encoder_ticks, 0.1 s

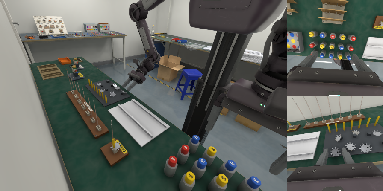R joints 11 65 -111 94 73 -14 -109, 282 -347 34, 87 5 -50, 1 -100 -8, 43. L joints 100 56 -116 116 -72 -3 148, 406 239 216, 0 0 -100, 0 -100 0, 110. Torso joints 873. Base. Camera 673 229 430, -57 -61 -54, -75 65 6
2169,2786,785,3112,2882,1885,807,43,3184,2686,732,3370,1231,2018,3737,110,873,0,0,2048

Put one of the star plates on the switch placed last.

2167,2765,795,3076,2870,1881,824,43,3184,2686,731,3371,1231,2017,3738,110,873,0,0,2048
